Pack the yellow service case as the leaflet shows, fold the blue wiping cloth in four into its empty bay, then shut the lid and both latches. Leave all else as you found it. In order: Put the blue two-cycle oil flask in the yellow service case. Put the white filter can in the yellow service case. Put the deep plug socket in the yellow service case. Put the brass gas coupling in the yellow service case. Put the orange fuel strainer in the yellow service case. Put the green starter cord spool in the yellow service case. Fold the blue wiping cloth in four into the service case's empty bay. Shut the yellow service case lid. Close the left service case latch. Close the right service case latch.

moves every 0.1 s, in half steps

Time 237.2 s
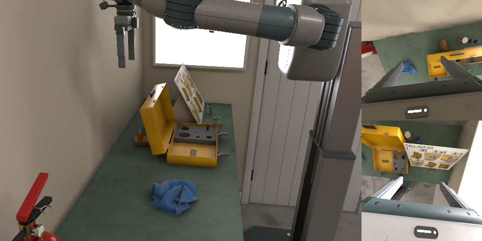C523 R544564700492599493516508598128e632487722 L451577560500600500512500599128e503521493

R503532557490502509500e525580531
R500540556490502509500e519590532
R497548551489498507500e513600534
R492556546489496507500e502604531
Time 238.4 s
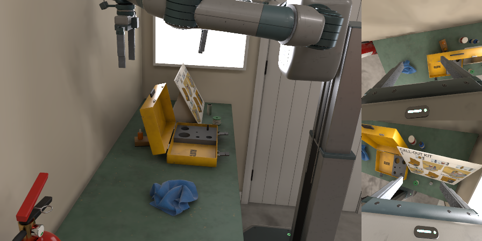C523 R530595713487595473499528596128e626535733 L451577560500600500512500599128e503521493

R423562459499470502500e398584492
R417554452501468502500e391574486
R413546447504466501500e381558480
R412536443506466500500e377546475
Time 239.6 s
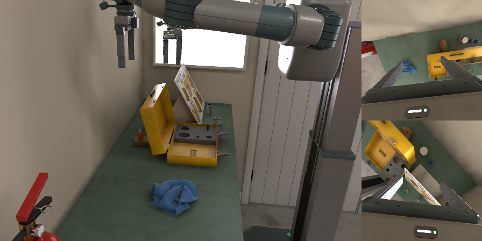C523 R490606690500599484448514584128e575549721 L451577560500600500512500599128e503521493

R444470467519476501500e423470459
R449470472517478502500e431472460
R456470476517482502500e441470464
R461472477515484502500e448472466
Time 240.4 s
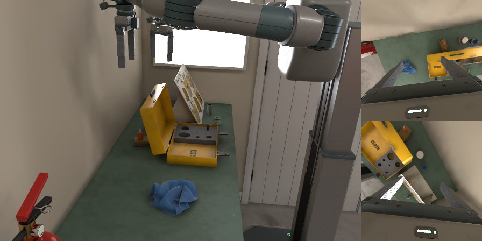C523 R477598684500600499434501575128e558539711 L451577560500600500512500599128e503521493

hold
hold
hold
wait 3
R505496495
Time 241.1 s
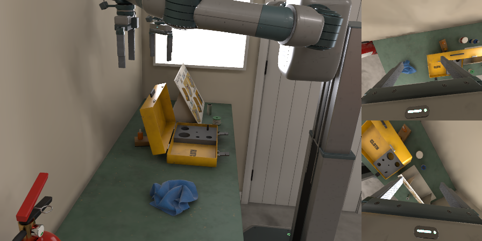C523 R476598683500600500433500575128e557539710 L451577560500600500512500599128e503521493

R505494495
R505494495
hold
hold
hold
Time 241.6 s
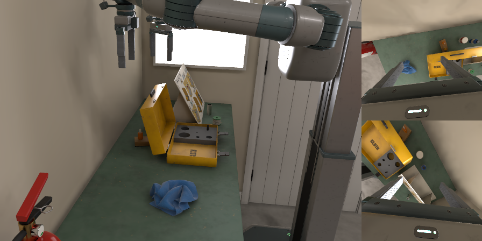C523 R477597683500600500433500575128e557538711 L451577560500600500512500599128e503521493

R485516500501506502460 L517518526
R471536501501510502460 L532538558500500500494
R471566501501510502460 L546558587
R482588501 L550566601
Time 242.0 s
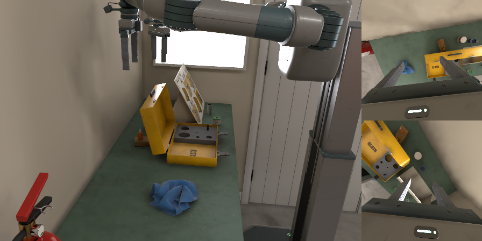C523 R473604683500600500437500577071e555542708 L455583569500600500512500599122e502525500

R494602500 L553572606
R499606498 L554570608501500502494
R503606497 L557570607
R503606495 L555570605
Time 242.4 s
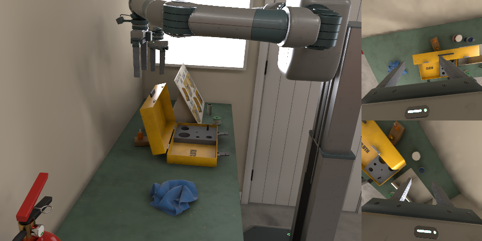C523 R472619684500600500437500578071e555549707 L462593585500600499512501599116e501529509

R503608497e491550482 L555572605502500499500
R501610496e488548478 L553572606502500499494
R501610498e488548476 L553572604
R501608498500500500500 L547570599
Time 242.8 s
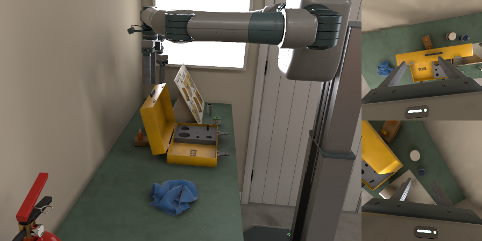C523 R472637684500600500437500578071e554556705 L470605602500600499512501599110e502536523

R503608497 L529566577
R503608497 L506560552502498501497
R503606497 L488556526
R501596498 L482552511502500499495
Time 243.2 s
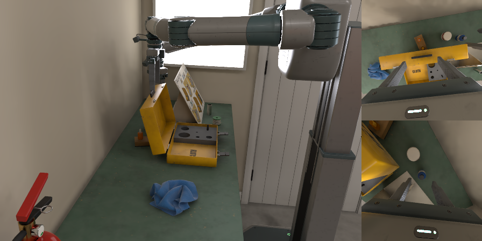C523 R472655684500600500437500578071e553565701 L473615613500600500511500599107e505542534

R503568497 L486546502
L494538500
L499524498501500502500
hold
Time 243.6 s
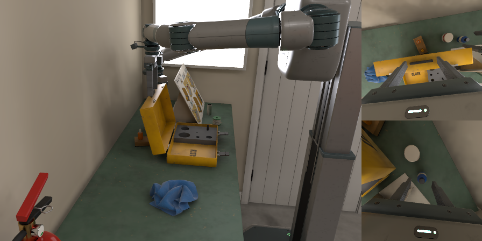C523 R472664684500600500437500578071e553570698 L471622614501600500512500599102e506546536

hold
R501498498 L503500497500500500496
L501500498
L501500498500500500476
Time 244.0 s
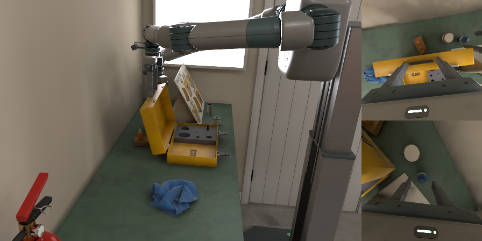C523 R472664684500600500437500578071e553570698 L471623614500600500512500599098e506546536

R501496498
hold
hold
hold
L504498499500500500490
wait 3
R501518498500500500487
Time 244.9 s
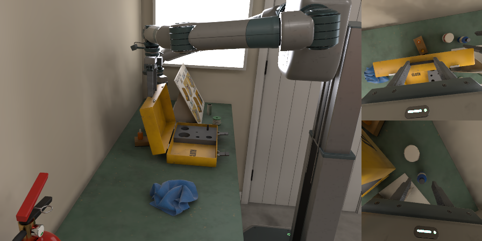C523 R472664684500600500437500578071e553570698 L470623613500600500512500599080e506546536

R501540498500500500485
R503558497
R503562497e483530467
R503564497
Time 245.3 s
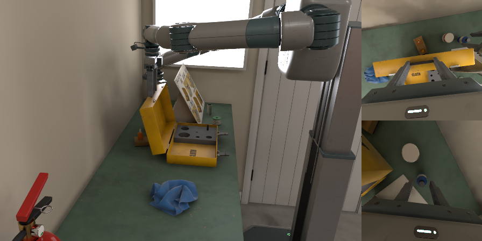C523 R472673683500600500437501578056e551575694 L470623613500600500512500599080e506547536

R502560499
R501542498
hold
hold
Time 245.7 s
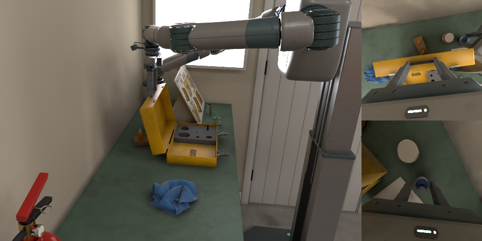C523 R472680684500600500437500578056e550577692 L470623613500600500512500599080e506547536

R503498497502500501479
hold
hold
R502498499500500500500
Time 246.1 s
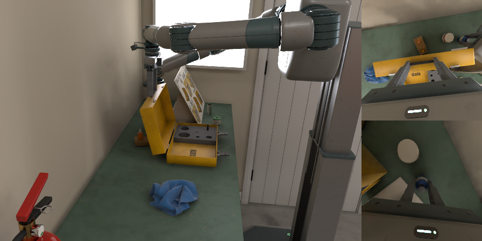C523 R472680683500600501437499578039e550577692 L470623613500600500512500599080e506547536

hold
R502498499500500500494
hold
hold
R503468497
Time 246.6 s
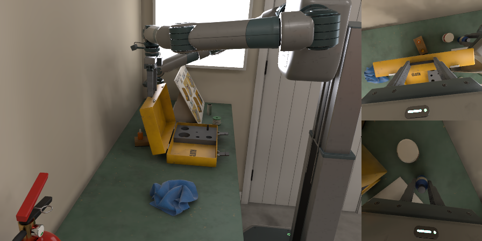C523 R472680684500600500437500578039e550577692 L470623613500600500512500599080e506547536

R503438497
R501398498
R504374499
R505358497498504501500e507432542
